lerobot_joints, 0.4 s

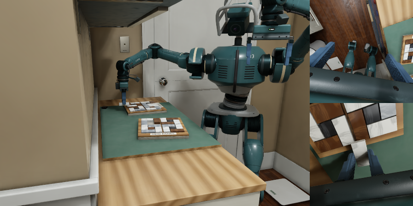R joints 63 119 -78 104 -81 75 44, 207 -608 71, 0 -1 -100, 86 51 0, 28. L joints 133 18 -111 72 -50 98 -131, 480 96 336, 0 0 -100, 0 -100 0, 110. Torso joints 352. Base. Camera 1366 -12 398, -91 -32 -25, -33 95 -1
{"right_j1.pos": 63.1, "right_j2.pos": 119.4, "right_j3.pos": -78.4, "right_j4.pos": 103.9, "right_j5.pos": -80.7, "right_j6.pos": 74.9, "right_j7.pos": 44.0, "right_grip.pos": 25, "left_j1.pos": 133.1, "left_j2.pos": 18.1, "left_j3.pos": -110.9, "left_j4.pos": 71.5, "left_j5.pos": -50.0, "left_j6.pos": 98.5, "left_j7.pos": -131.2, "left_grip.pos": 100, "t1.pos": 351.8, "forward.pos": 0.0, "left.pos": 0.0, "turn_left.pos": 0.0}

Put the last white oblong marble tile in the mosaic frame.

{"right_j1.pos": 60.1, "right_j2.pos": 106.2, "right_j3.pos": -68.2, "right_j4.pos": 114.2, "right_j5.pos": -85.8, "right_j6.pos": 80.2, "right_j7.pos": 71.8, "right_grip.pos": 20, "left_j1.pos": 133.1, "left_j2.pos": 18.1, "left_j3.pos": -110.9, "left_j4.pos": 71.4, "left_j5.pos": -50.0, "left_j6.pos": 98.6, "left_j7.pos": -131.3, "left_grip.pos": 100, "t1.pos": 350.8, "forward.pos": 0.0, "left.pos": 0.0, "turn_left.pos": 0.0}
